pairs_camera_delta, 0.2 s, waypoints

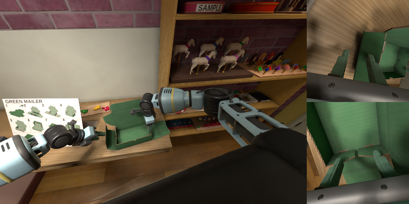R -34 152 668, -1 74 68, -31 -65 70, 63. L -307 197 589, 31 30 90, 84 -53 -12, 38. Base. Camera 629, 0 -75 -66

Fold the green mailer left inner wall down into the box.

R: position x=+3 y=+11 z=+9 rotation rx=-0.6 ry=+0.3 rz=-0.3 grip=+1 | L: position x=+31 y=-15 z=+6 rotation rx=+2.3 ry=-0.5 rz=-1.2 grip=+6 | base forward=+0 left=+0 turn_left=+0.0
